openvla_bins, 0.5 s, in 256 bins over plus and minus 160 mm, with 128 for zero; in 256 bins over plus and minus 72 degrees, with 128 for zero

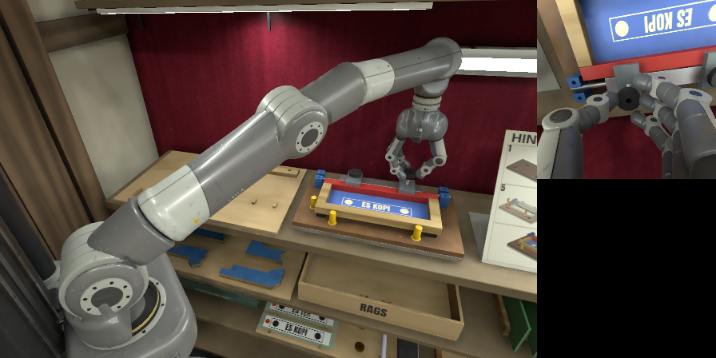R 384 -26 861, 6 83 55, -85 -24 46, 28, tips 0 -23 175, 30 17 176, 0 28 179, -30 18 176. Camera 582, -5 -84 -54

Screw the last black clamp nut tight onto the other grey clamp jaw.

126 140 130 127 128 129 22 128 128 128 128 128 128 128 128 128 128 128 128
